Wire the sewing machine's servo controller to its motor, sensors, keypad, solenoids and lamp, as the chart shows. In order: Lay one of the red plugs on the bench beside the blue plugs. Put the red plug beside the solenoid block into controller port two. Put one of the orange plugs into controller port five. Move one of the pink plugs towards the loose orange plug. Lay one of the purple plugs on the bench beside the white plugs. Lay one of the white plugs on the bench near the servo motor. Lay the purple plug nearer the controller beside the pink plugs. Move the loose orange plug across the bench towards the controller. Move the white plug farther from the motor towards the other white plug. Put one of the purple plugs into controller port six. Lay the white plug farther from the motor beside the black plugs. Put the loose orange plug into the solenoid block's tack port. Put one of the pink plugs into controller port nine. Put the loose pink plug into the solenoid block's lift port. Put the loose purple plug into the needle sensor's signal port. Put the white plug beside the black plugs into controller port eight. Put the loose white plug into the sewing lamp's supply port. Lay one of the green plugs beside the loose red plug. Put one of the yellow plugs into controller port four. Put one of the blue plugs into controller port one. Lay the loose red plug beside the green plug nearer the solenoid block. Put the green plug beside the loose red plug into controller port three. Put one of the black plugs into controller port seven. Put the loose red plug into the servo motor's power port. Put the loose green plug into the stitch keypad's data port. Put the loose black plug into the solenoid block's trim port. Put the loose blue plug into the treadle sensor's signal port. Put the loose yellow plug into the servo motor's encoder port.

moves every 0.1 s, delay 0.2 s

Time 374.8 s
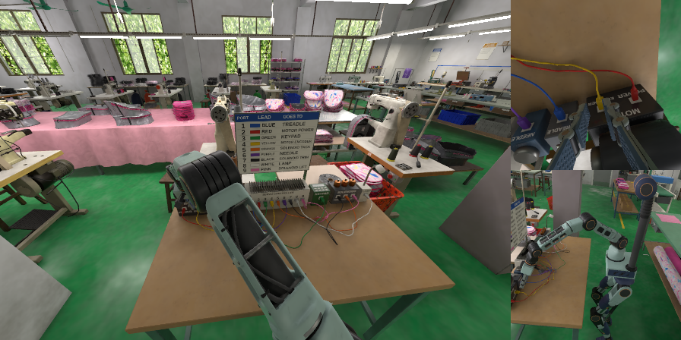C532 R431645401496594534401500488029e480546314 E494532

R558488478495500499540
R558490478495500499540
R559490478494501499540
R558489479494501499540
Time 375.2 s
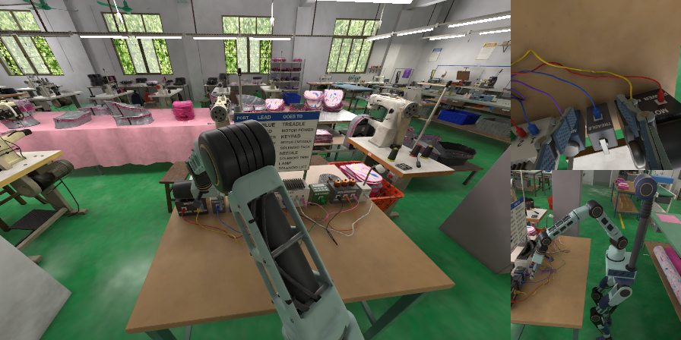C532 R454638392496596528401499488081e494529308 E494532

R557489479495500499536
R556490479495500499500
R549491482495500498500
R536494487496500498500
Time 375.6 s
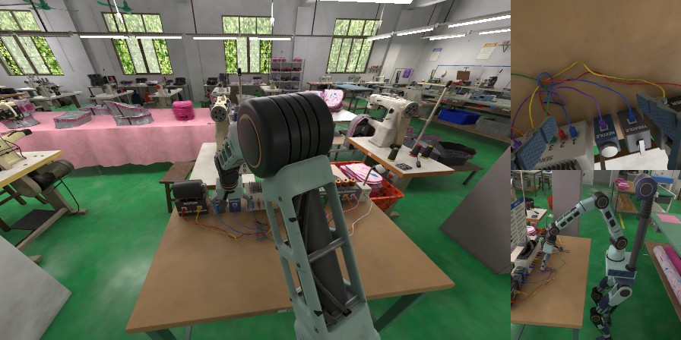C532 R482633381497598521401499488138e512517299 E494532

R522497492497500499500
R510498497
hold
hold
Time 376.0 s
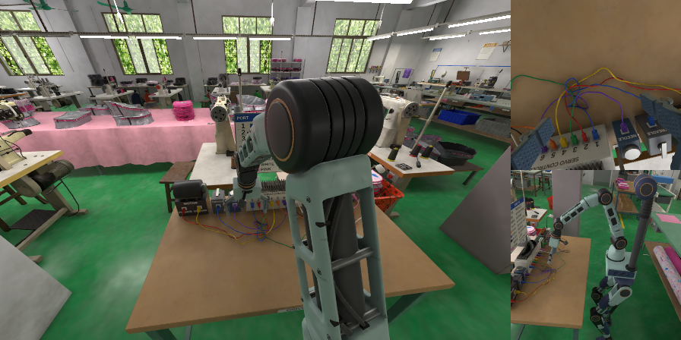C532 R492631377497598517401499488138e517514296 E494532

hold
hold
hold
hold
